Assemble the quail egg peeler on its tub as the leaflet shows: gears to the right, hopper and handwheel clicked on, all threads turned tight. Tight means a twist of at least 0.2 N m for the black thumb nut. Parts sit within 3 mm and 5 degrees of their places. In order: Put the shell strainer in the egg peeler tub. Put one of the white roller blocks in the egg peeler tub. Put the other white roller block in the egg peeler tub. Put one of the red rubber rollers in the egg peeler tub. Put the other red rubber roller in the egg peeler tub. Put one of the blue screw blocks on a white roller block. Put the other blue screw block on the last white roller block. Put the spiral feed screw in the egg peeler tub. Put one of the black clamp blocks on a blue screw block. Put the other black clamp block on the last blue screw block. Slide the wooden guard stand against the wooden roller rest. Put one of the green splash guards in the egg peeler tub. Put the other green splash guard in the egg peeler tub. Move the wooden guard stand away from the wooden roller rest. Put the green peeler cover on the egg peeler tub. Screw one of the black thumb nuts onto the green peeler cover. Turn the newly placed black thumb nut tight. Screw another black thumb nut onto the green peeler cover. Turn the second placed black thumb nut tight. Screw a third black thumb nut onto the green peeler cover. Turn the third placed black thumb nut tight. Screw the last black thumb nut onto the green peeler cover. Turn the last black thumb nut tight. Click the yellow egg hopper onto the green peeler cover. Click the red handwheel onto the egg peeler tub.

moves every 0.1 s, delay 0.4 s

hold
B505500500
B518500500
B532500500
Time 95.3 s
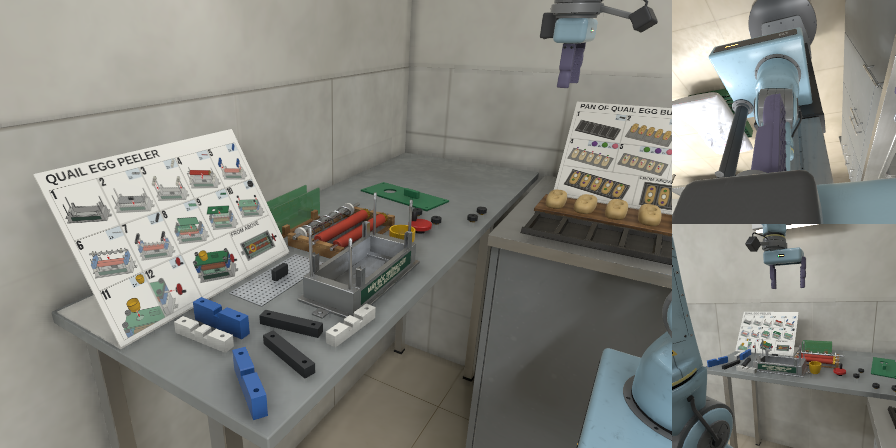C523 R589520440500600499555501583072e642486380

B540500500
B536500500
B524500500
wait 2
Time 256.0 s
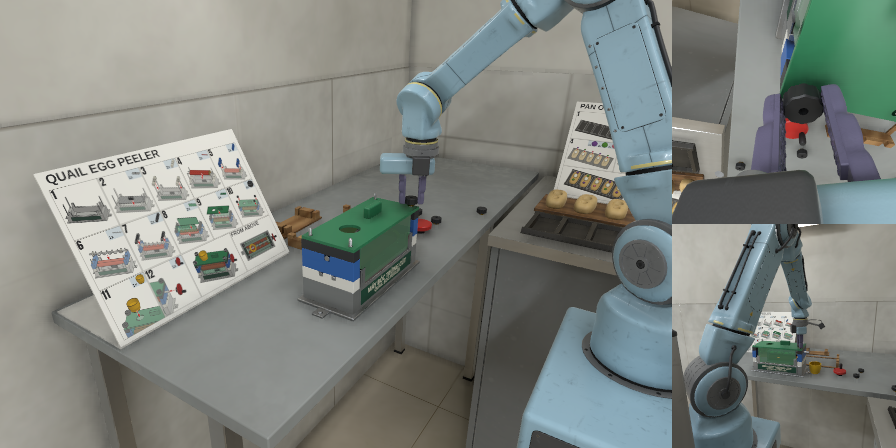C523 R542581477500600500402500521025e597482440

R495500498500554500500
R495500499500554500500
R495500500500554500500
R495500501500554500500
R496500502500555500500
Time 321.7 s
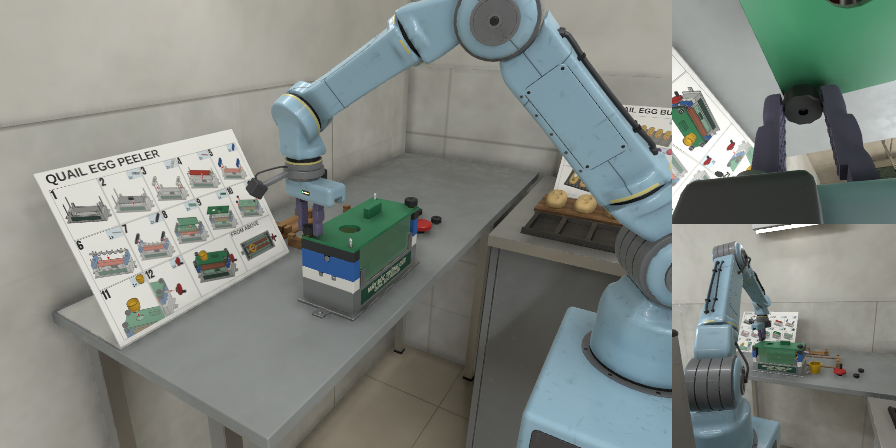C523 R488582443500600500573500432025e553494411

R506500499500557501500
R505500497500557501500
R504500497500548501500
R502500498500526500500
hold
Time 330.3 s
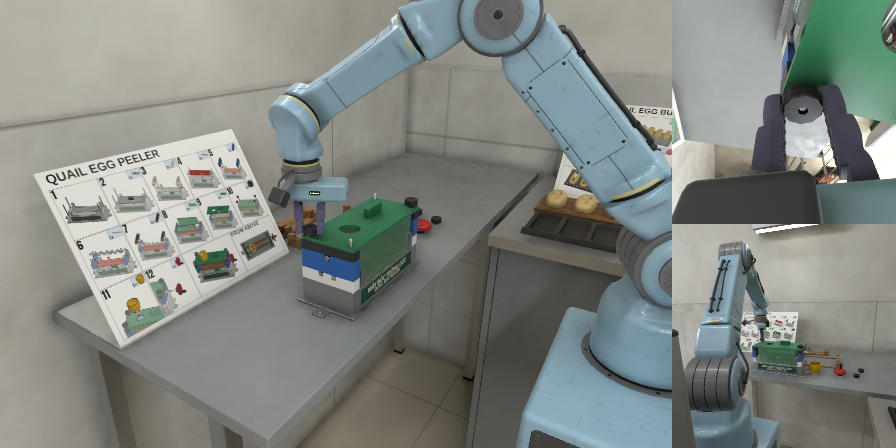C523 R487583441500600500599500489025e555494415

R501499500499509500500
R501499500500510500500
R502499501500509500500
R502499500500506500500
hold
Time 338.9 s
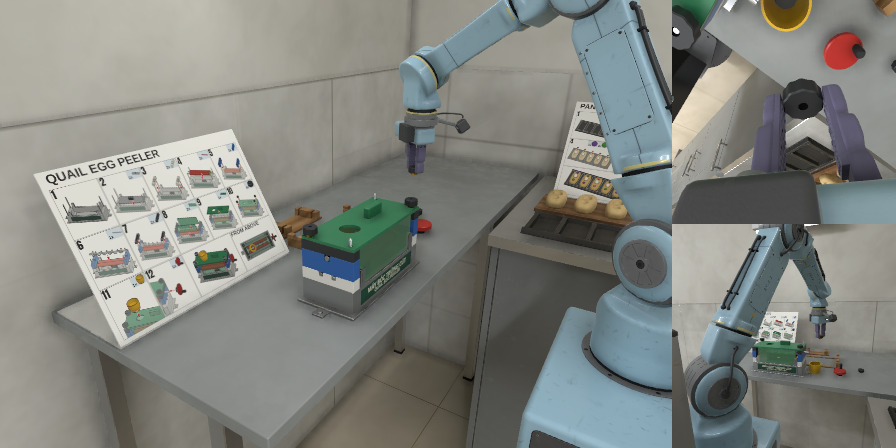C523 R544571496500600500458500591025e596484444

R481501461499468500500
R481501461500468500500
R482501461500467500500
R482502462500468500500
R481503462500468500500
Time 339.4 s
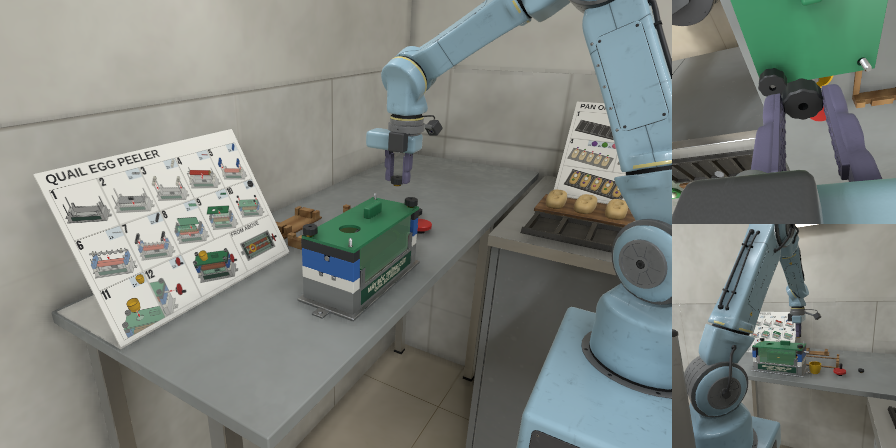C523 R534570475500600500413500550025e597481438

R481504462500468500500
R481505462500467499500
R482505463500468499500
R483504465500470500500
R485503468499473500500
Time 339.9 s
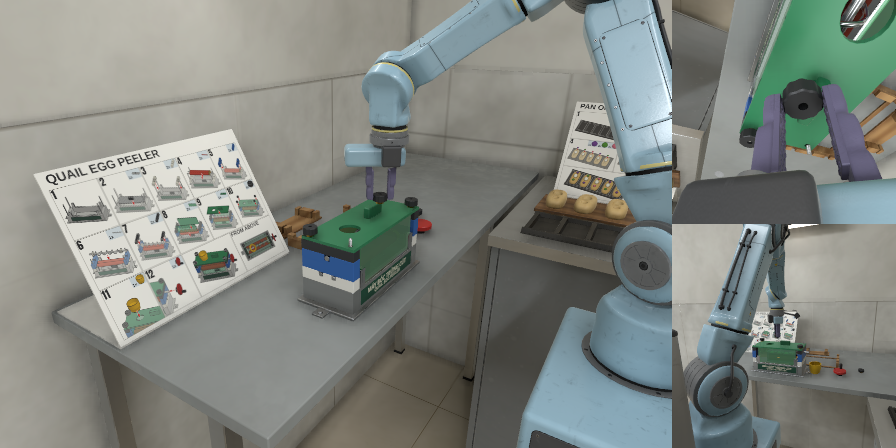C523 R524571453500600500401500490025e593480434

R488502476499481500500
R492502485500488500500
R496501493500494500500
hold
hold
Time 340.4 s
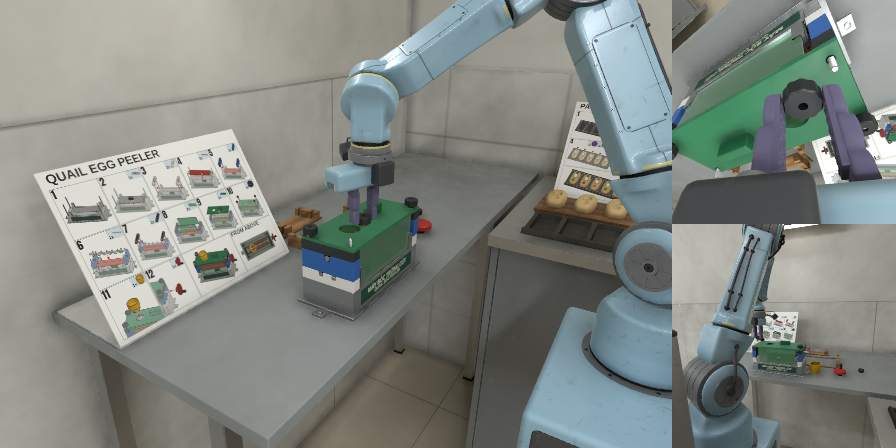C523 R515574434500600500421500439025e587482434

hold
R496504500
R492508499
R492510499
R495509500500501500500
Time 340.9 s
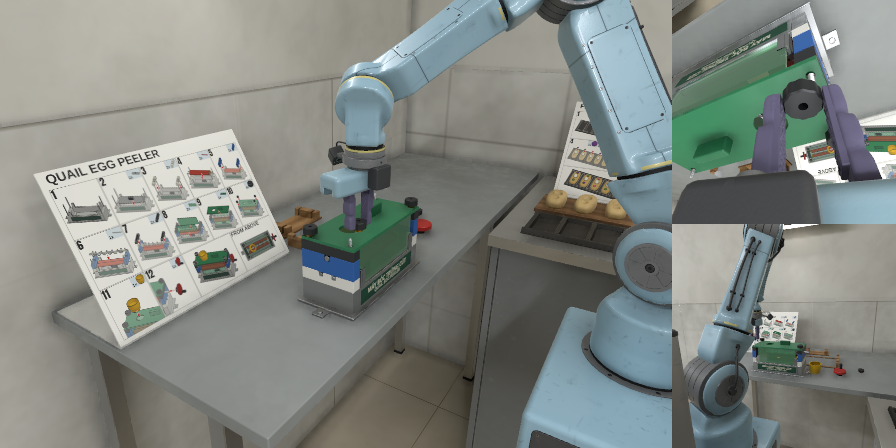C523 R513574432500600500426500433025e585483434

R499506500500508501500
R501504498500517501500
R502505497500530500500
R502507496499542499500
R502508495499549499500
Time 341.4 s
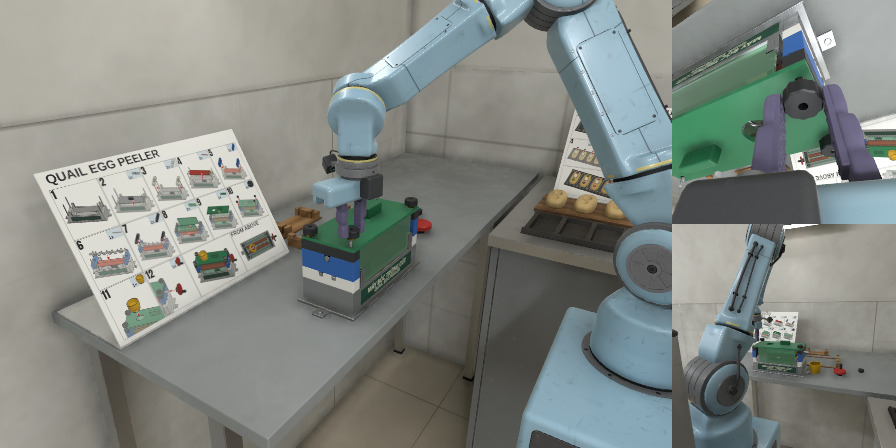C523 R510578431500600500424500435025e581485436

R501508494499552500500
R500505493500550500500
R499503494500544500500
R500502496500527500500
R500502497500510500500
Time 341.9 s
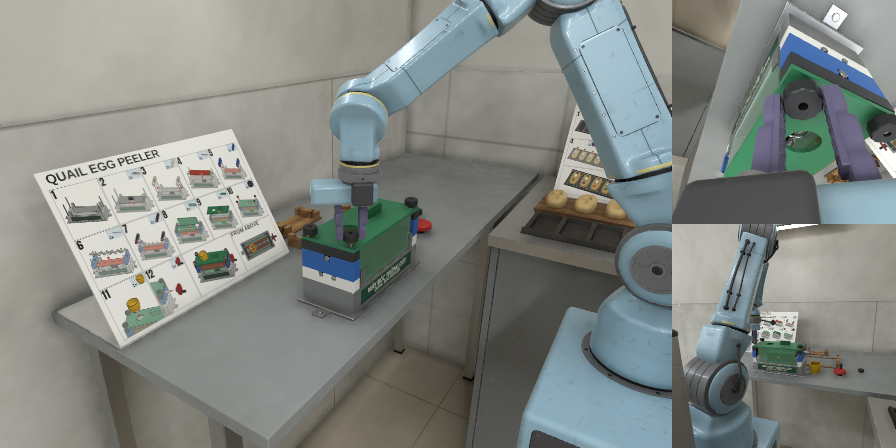C523 R511580430500600499400500499025e580484431

hold
hold
R499502497500521500500
R497502495500543500500
R496502495500552500500
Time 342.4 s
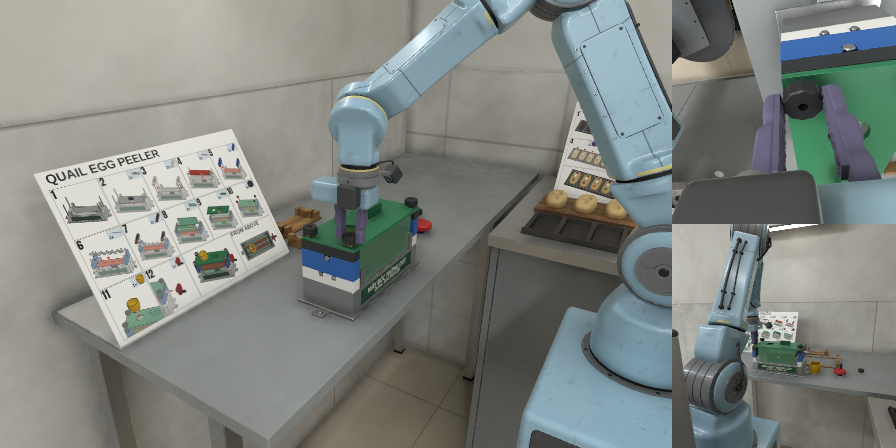C523 R511581428500600500413500550025e578482426

R495502496500554500500
R495502497500555500500
R495502498500554500500
R495502500499555500500
R495502501499558500500
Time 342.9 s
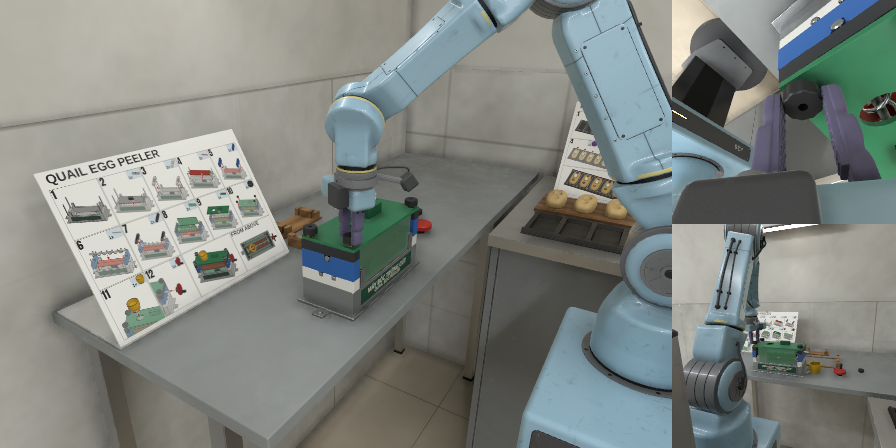C523 R509581427500600500458500591025e577482422

R495502502499558500500
R496502503499558501500
R498502504499558501500
R499502505499559501500
R500502505499558500500
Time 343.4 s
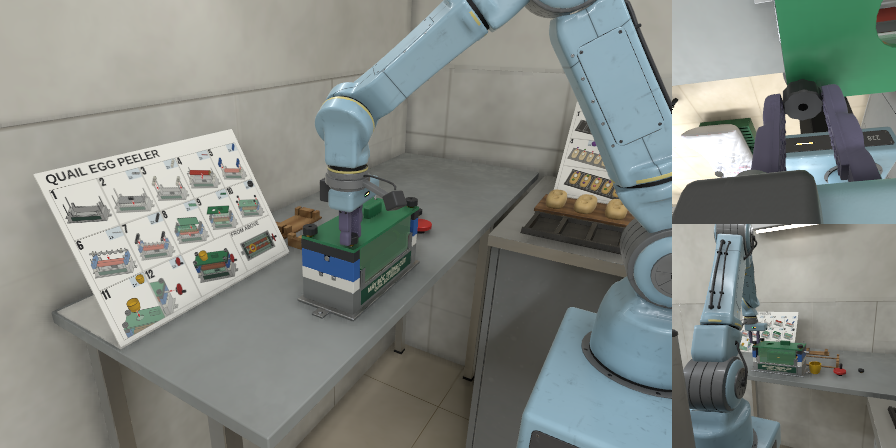C523 R506581427500600500557500582025e573482415

R502502505499558500500
R503502505499558501500
R505502504499558501500
R506502504499558500500
R507502503499558500500
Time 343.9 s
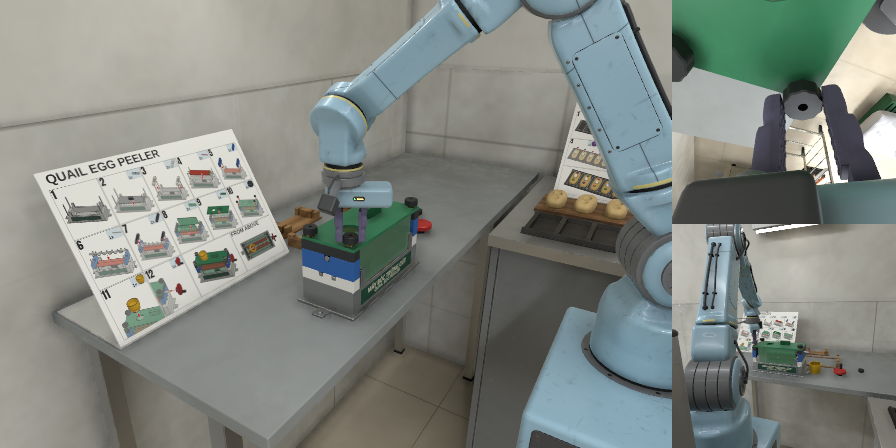C523 R505581430500600501599500488025e569483409

R507502501499557500500
R508502500499558500500
R508502498499558500500e499501487
R508502497499557500500e498501487
R506502497499543499500
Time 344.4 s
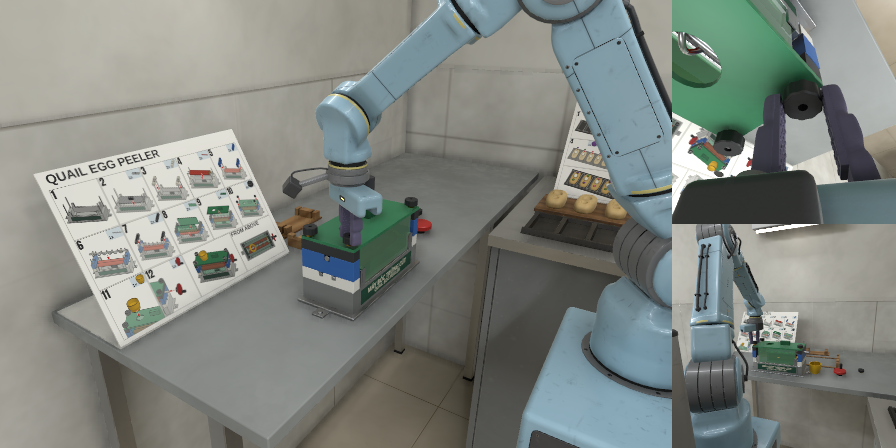C523 R506581433499600500536500407025e568484403

R504502497499520499500
hold
hold
R500500500500500500500
hold
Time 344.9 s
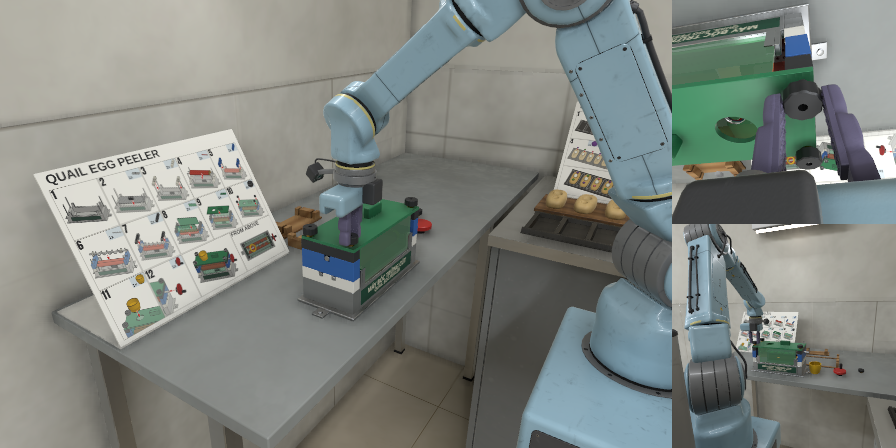C523 R509581432500600500447500415025e567484396

hold
hold
R500500500500500500510
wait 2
R500500499
R500500499500497500500
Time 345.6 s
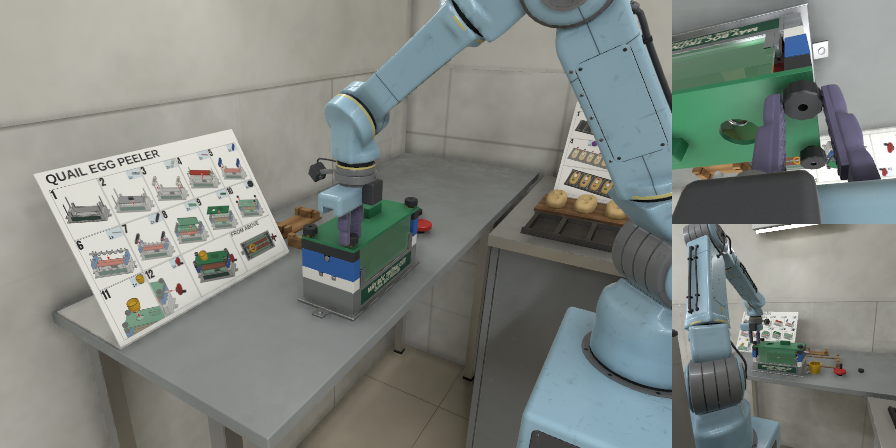C523 R509581432500600501445500416025e567484395

R499501501500480500500
R498501503500461500500
R495501503500451499500
R493501501500446499500
R492500499500443500500
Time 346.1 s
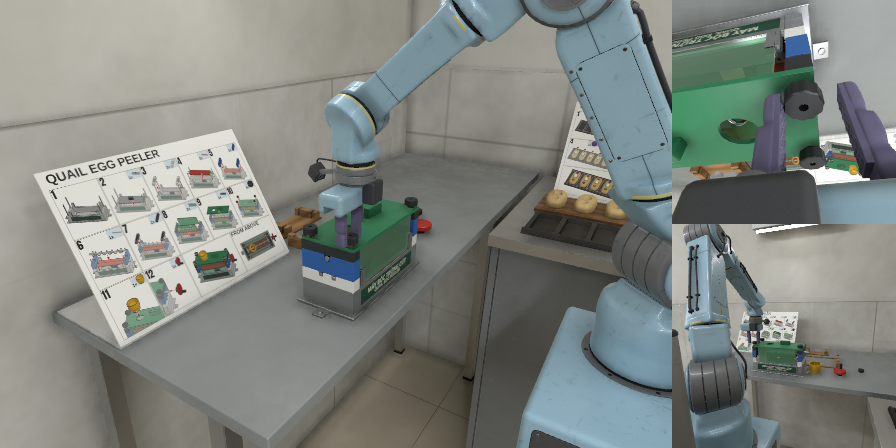C523 R509581432500600501450500413035e567484395

R493500498500444500500
R494500496500444500500
R494500494500444500500
R496499494500444500500
R497500493501443499500
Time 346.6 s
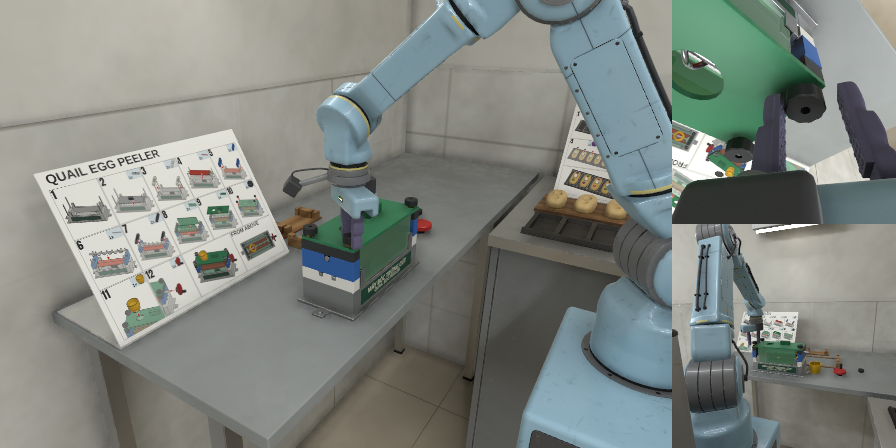C523 R506581433500600500544500410035e567484403

R499500492501442499500
R500500492500443500500
R502500493500443500500
R504501493500443500500
R505501493500443500500
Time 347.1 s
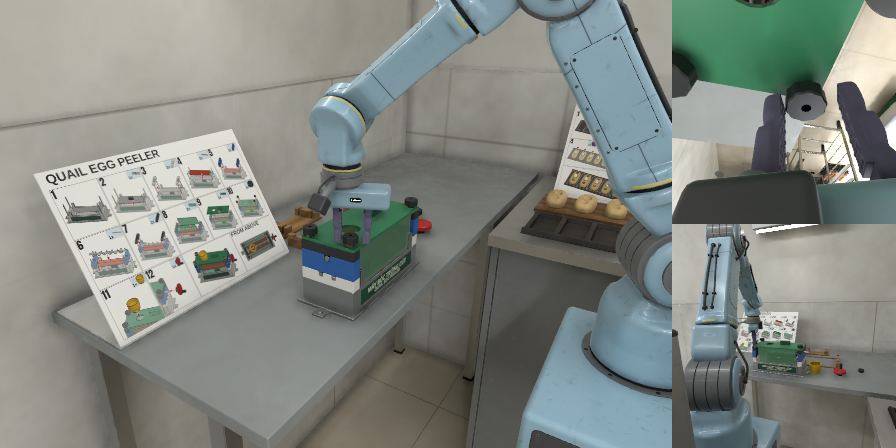C523 R504581429500600500600500495035e569484409

R507500495501443500500
R508500497501444499500
R507500499501445499500
R507500500500446500500
R508500501500446500500
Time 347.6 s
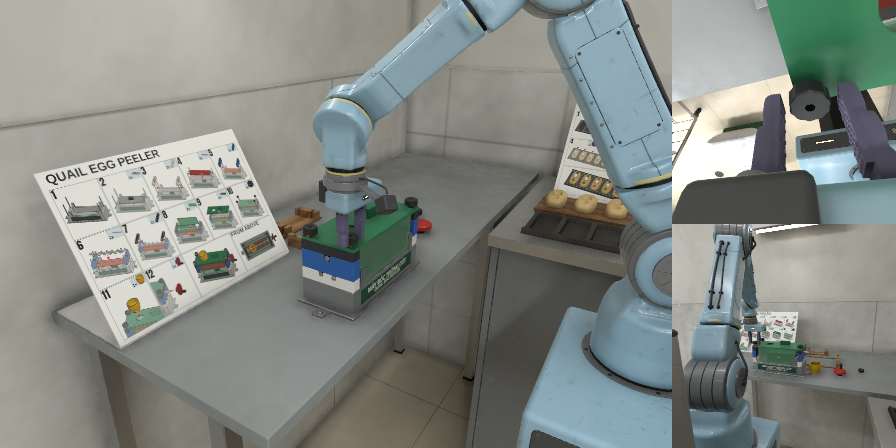C523 R506582426500600500552500586035e572483414

R507500503500446500500e509500516
R506500505500446500500
R505500506500446499500
R504500506501446499500
R502500507500446500500
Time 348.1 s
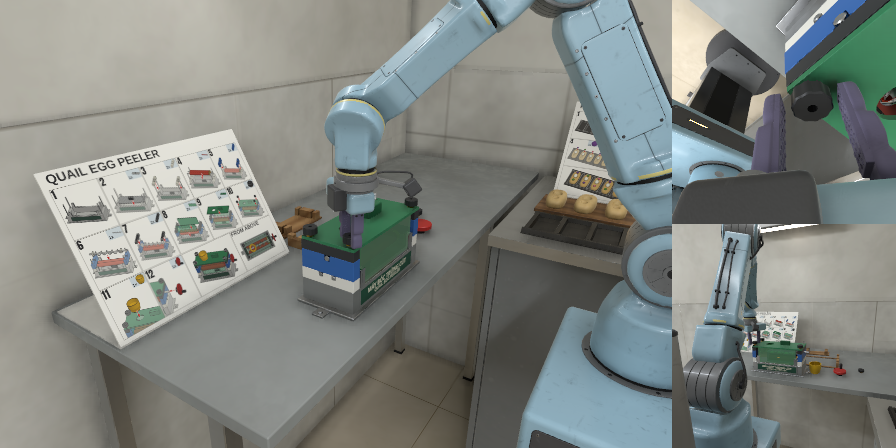C523 R510581426500600500452500588035e576482420

R501500508500446500500
R499500508500446500500
R496501505500446499500
R495501504500449499465
R496500503500469500500
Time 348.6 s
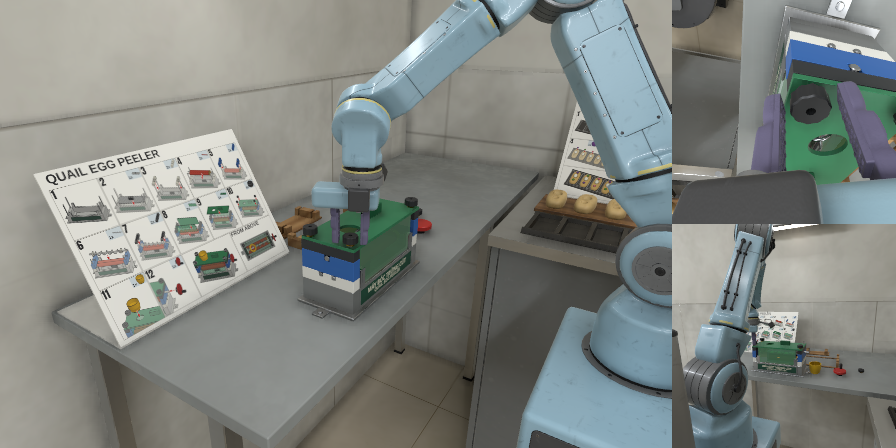C523 R512581429500600500400500505035e579483429

R498500501500489501500
hold
hold
hold
hold
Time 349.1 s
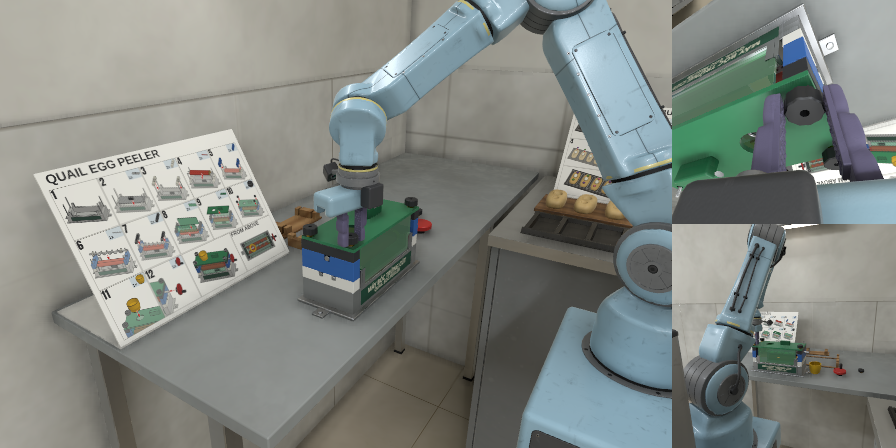C523 R511581431500600500426500433026e580486437

hold
R500500498500523500500
R501500496499546500500
R501500495500554501500
R500500495500555501500
R499500494500554501500
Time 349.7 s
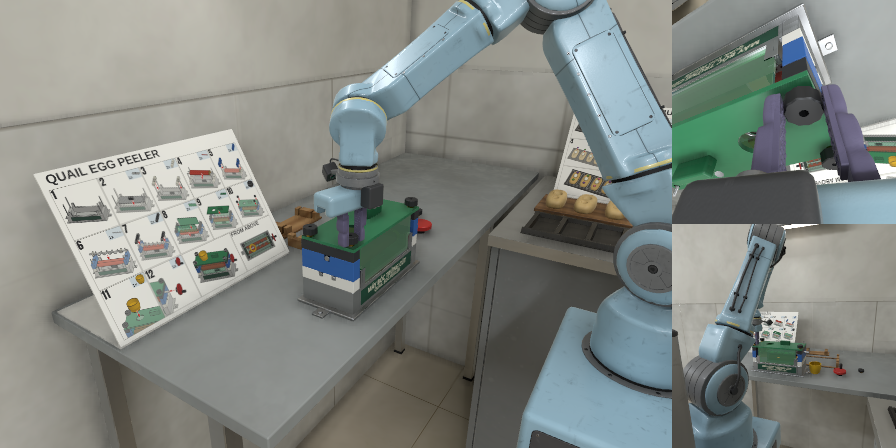C523 R511581431500600500423500436025e580486437

R499500495500555501500
R498500495500555501500
R497499496500554501500
R497499497500554501500
R496499497500555501500
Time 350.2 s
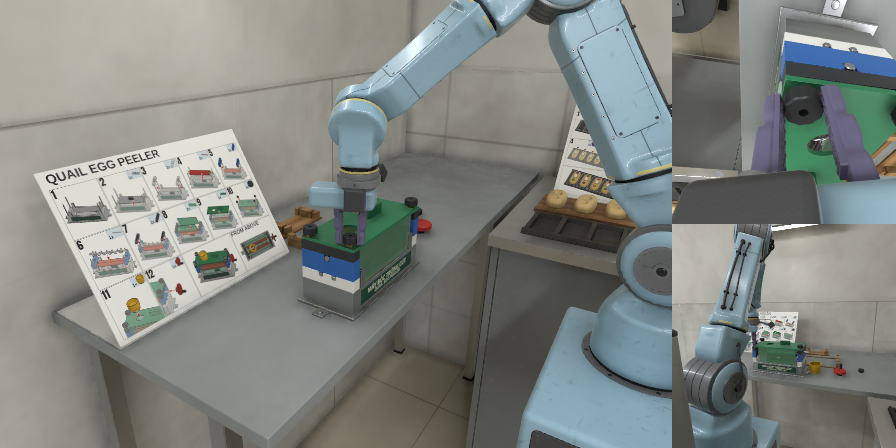C523 R511582428500600500405500530025e578483428

R496499498500555501500
R496499499500555500500
R496499500500555500500
R496499501500556500500
R497499502499557500500
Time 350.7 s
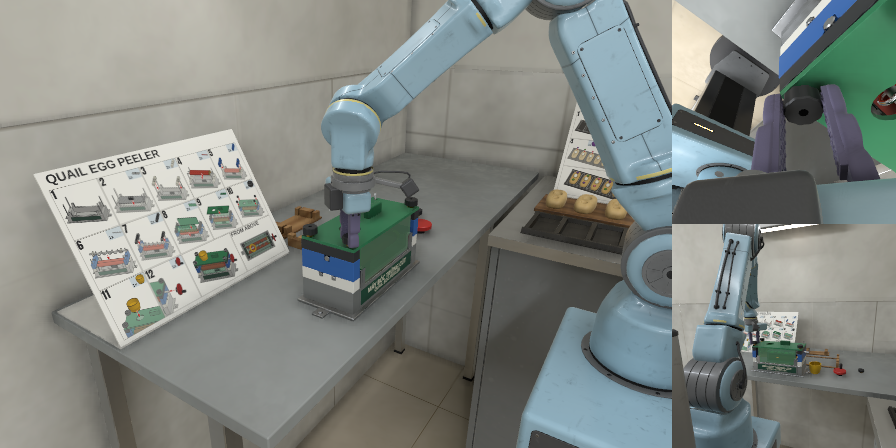C523 R508582426500600500476500597025e575482420

R498499503499558500500
R499499503500557500500
R499499503499558500500
R500499503499557501500
R501499503499557501500
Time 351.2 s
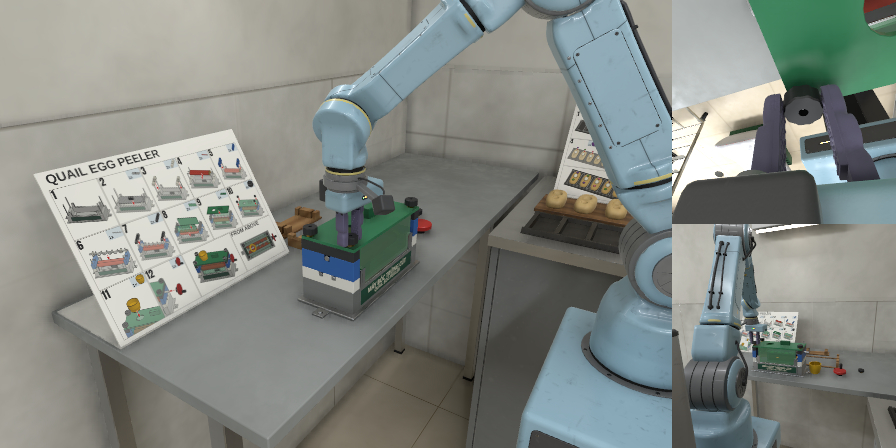C523 R505582428500600500572500569025e572483414

R502499503499557501500
R503499503499557501500
R504499502499557501500
R505499501499556501500e500499491
R505499500499556501500
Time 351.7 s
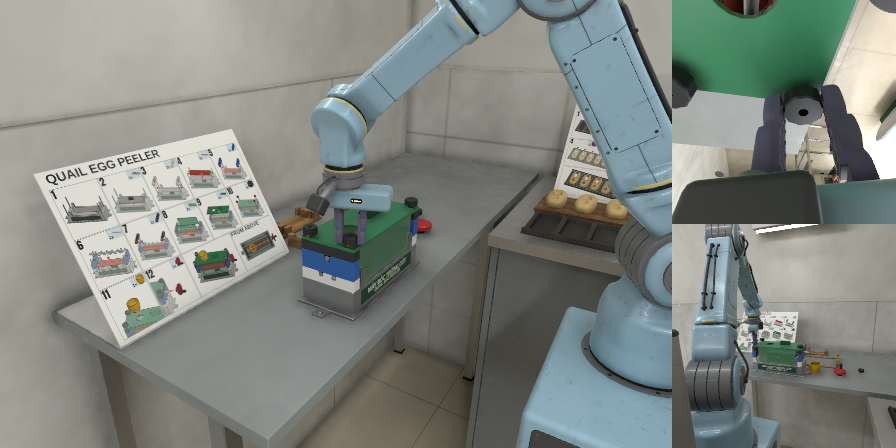C523 R505582431500600501595500469025e569484408

R505499499500558501500
R505499498500558501500
R505499497500557501500
R504499497500546501500
R502499498500524501500
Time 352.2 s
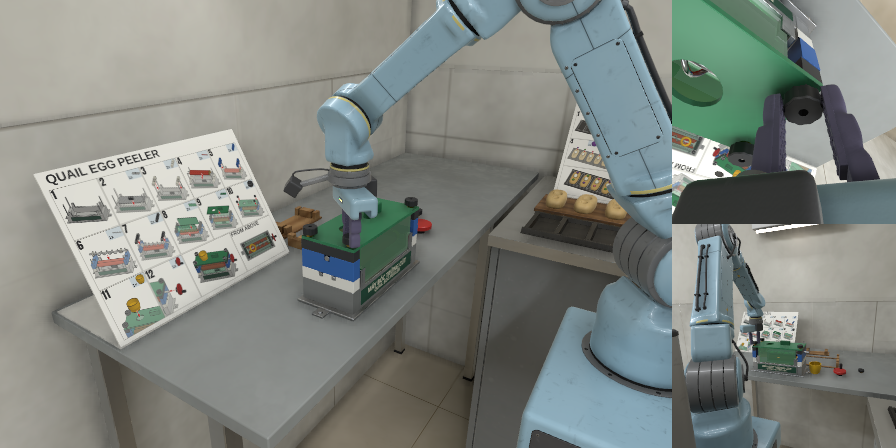C523 R508582433500600500518500402025e567484402

hold
hold
hold
R499499500500500500500
R499499500500500500511
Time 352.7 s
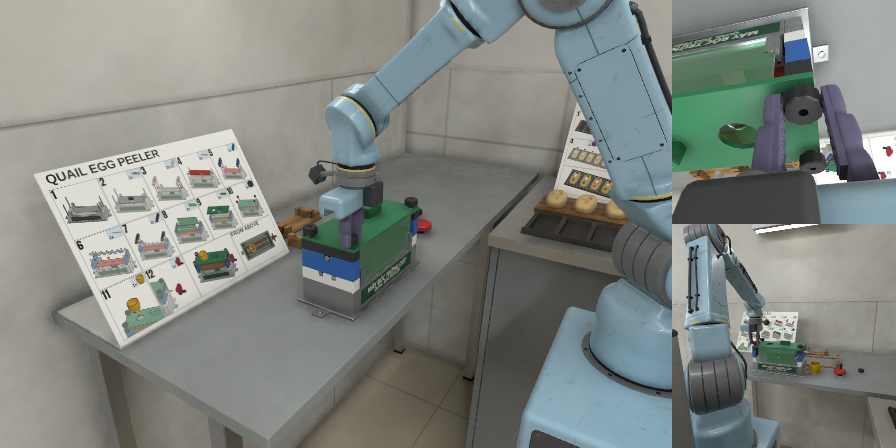C523 R510582432500600500446500416025e566484395

hold
hold
R500500499
R499500500500489500500
R497500503500466500500
R494500504500449500500
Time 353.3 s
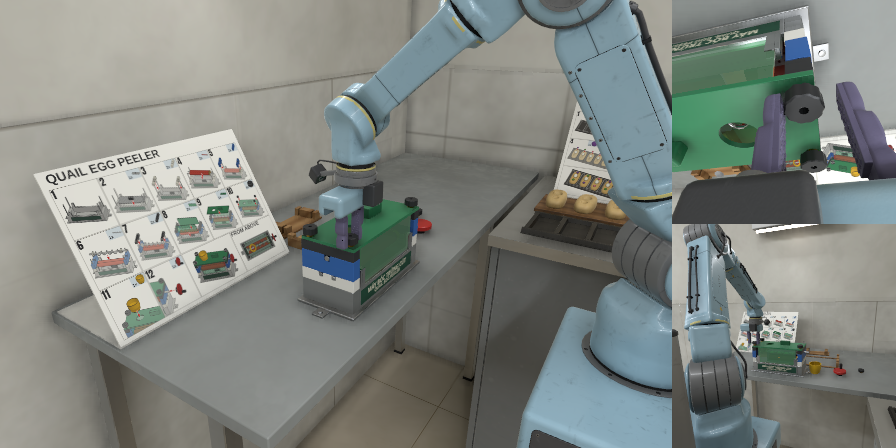C523 R510582432500600500446500416036e566484395

R493500502500444500500
R493500500500443500500
R493500498500443500500
R493500496501443499500
R494500495501443500500
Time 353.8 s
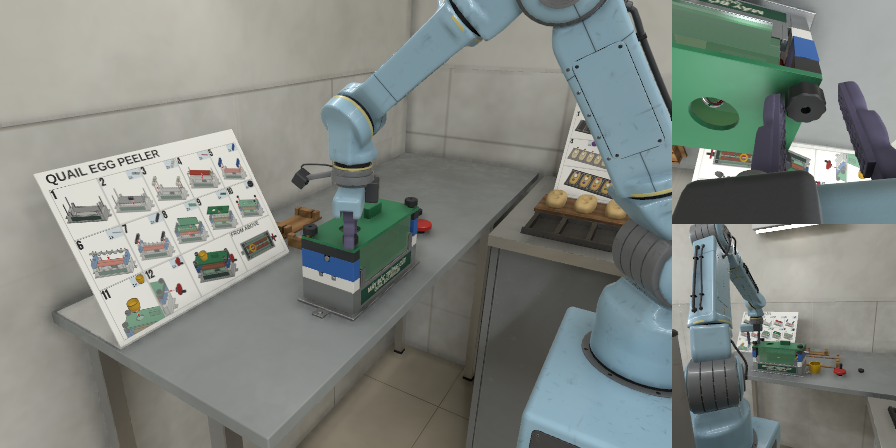C523 R508582433500600500497500400036e567484399

R495500494500443500500
R497500493500444499500
R498500492500444499500
R500500491500443500500
R502500492500443500500
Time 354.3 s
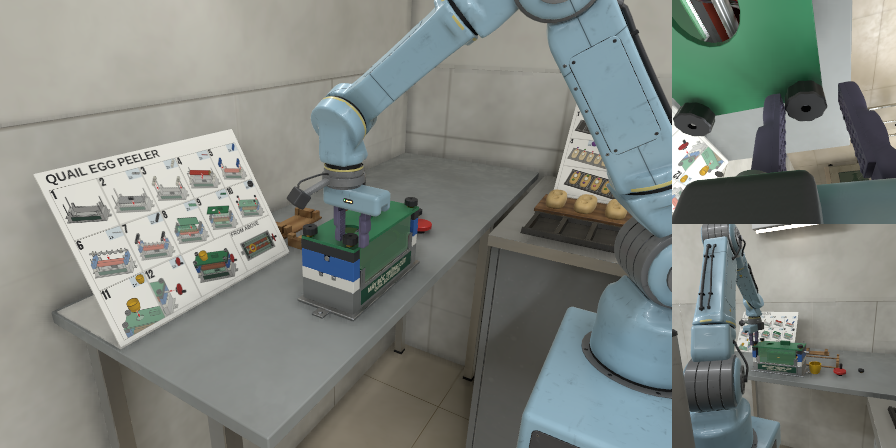C523 R504582431500600500587500450036e568484406

R504500493501442500500
R505500494501443500500
R506500495500444499500
R507500497500444499500
R508500498500444500500e509499515
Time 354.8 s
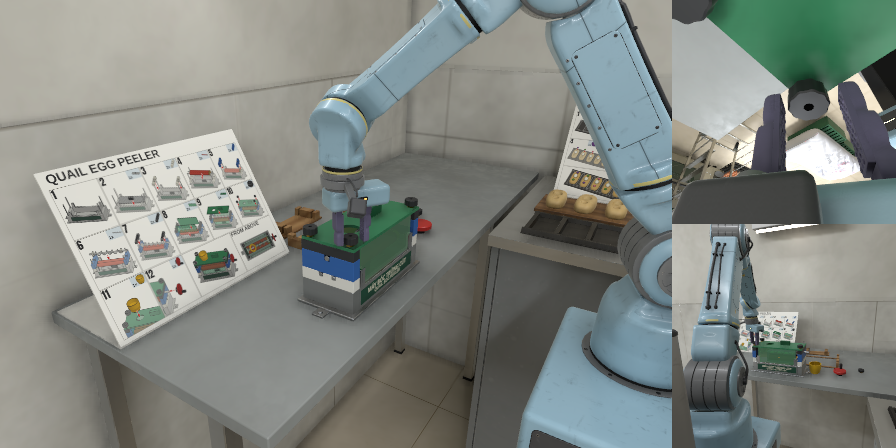C523 R504582427500600500585500553036e570483412

R508500500500446500500
R507500501500447500500
R507500502500446500500
R507500504501446500500
R506501506501446500500
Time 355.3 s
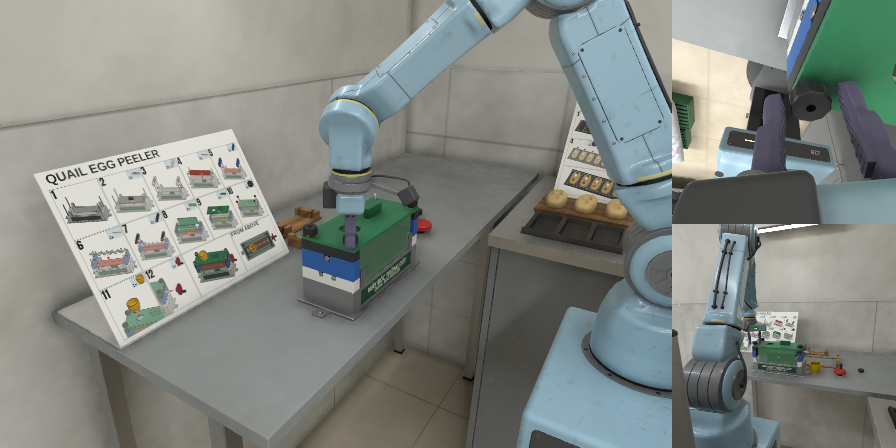C523 R508582425500600500495500600036e574482418

R504501506500446499500
R502500507500446499500
R501500508500445500500
R500500508500446500500
R497500506500447500500
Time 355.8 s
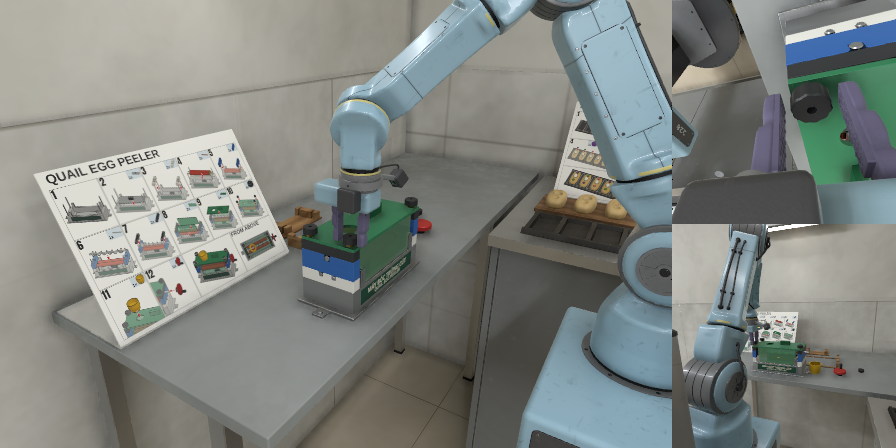C523 R512582427500600500413500549036e578482425

R494500504500448499464
R495500503500464499500
R497500501500486500500
hold
hold
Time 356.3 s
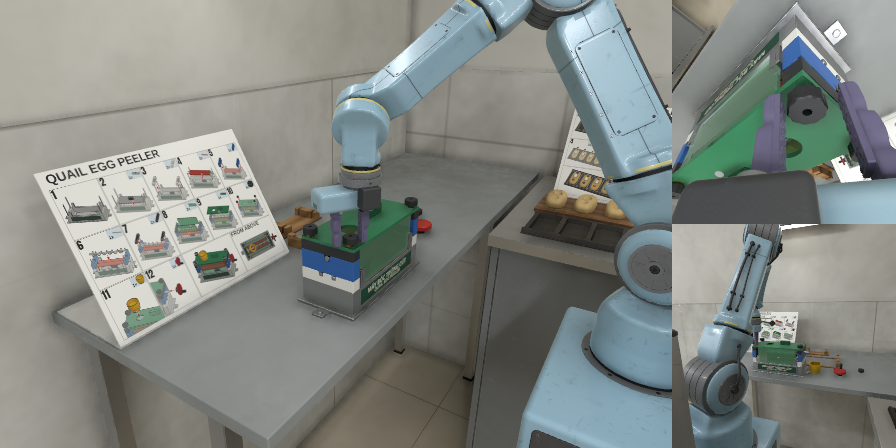C523 R511582431500600500413500451036e580485434

hold
hold
hold
R500500497500523501500
R502500495500546501500
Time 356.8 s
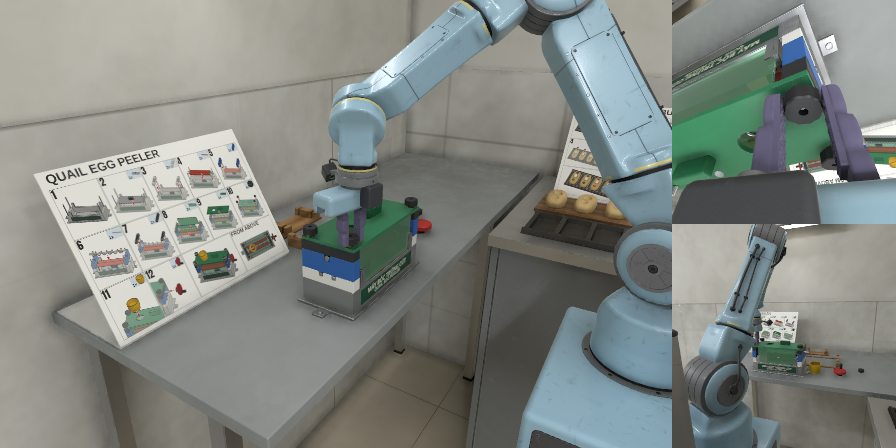C523 R510582432500600500426500432025e579486438

R501500494500555501500
R500500494499555501500
R499500494499555501500
R499500495500554501500
R498500495500554501500
R497500496500554501500
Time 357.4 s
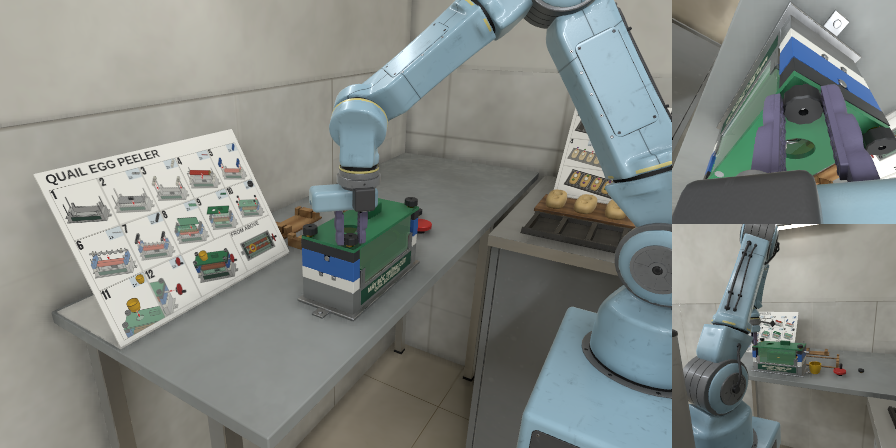C523 R511582430500600500400500490025e579484432

R497500497500554501500
R496500497500554500500
R496500498500555500500
R496500499500554500500
R496500500500555500500
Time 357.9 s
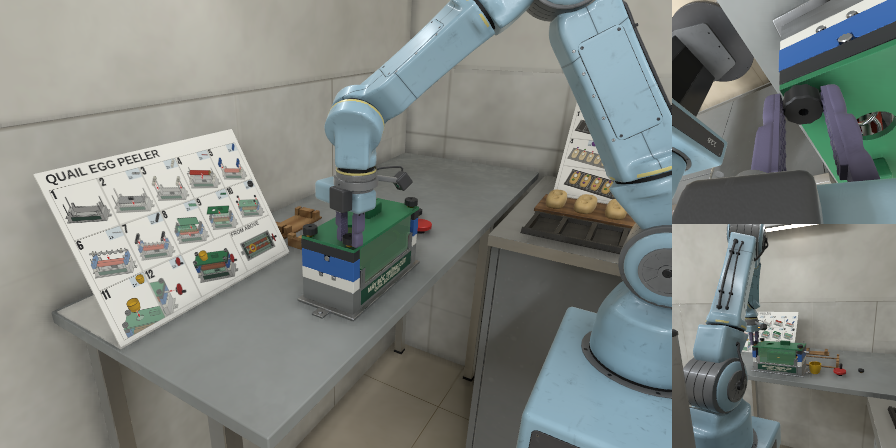C523 R509582427500600500439500579025e576483424

R496500501500557500500
R497500502500557500500
R498500503499557500500
R498500503499558500500
R499500504499558500500
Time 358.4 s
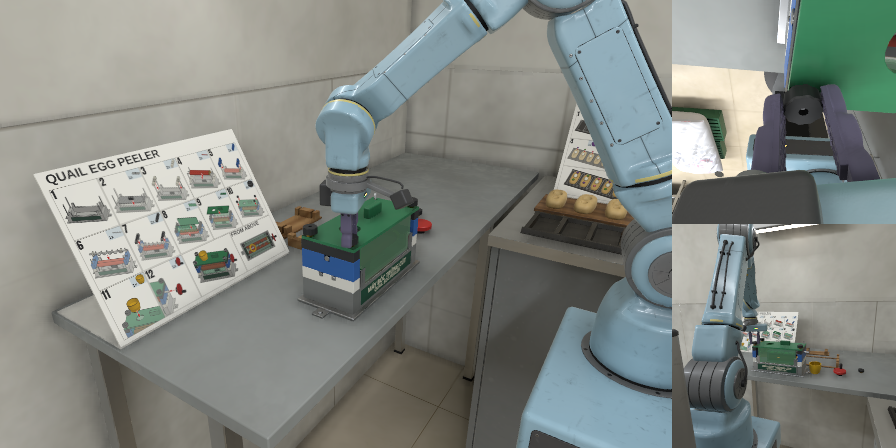C523 R506582427500600500537500593025e573483417

R500500504499557501500
R501500504499557501500
R502500503499558501500
R503500503499557501500e499500492
R504500502499557501500
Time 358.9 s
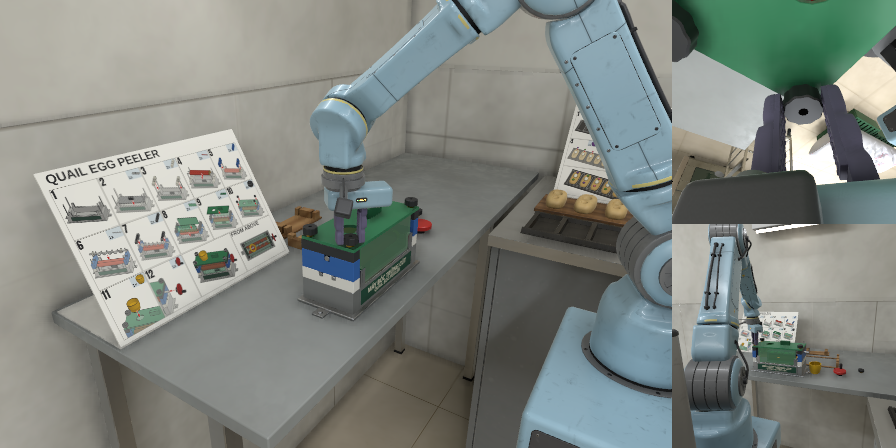C523 R505582430500600500599500512025e569483411

R505500501499557501500
R505500500499558501500
R506500499500558501500
R506500498500557501500
R505500497500556500500
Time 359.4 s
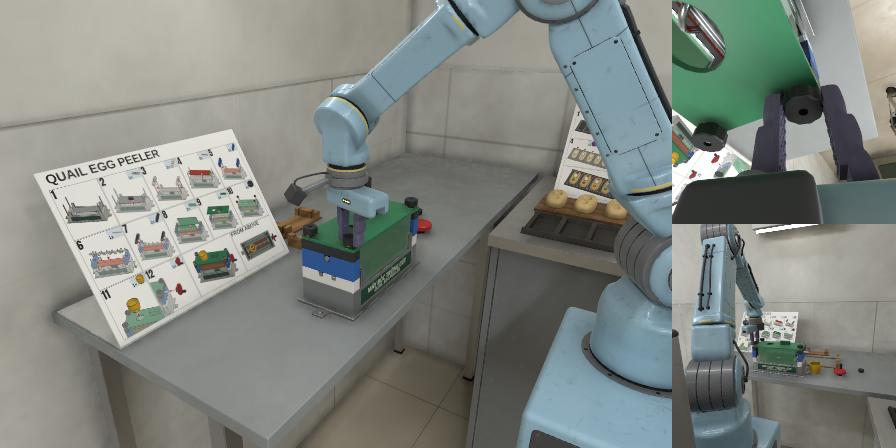C523 R506582432500600500558500418025e568484405

R504500497500546500500
R502500498500524500500
hold
hold
R500500500500500500511
